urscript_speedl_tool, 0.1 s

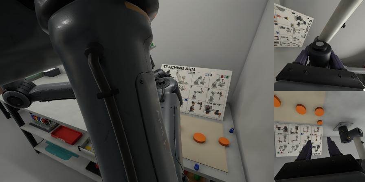R 85 350 536, 14 72 68, -99 9 12, 51. L 17 241 681, 77 -6 63, -27 -93 24, 62. Base. Camera 585, -2 51 86, 100 5 0

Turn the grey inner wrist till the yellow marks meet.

speedl(in_tool([-0.002, -0.004, -0.001, 0.00, 0.00, 0.00]), a=5) # right
rq_move(117) # right
speedl(in_tool([-0.009, -0.008, 0.101, 0.09, 0.52, 0.73]), a=5) # left
rq_move(115) # left
set_base([0.000, 0.000, 0.00])
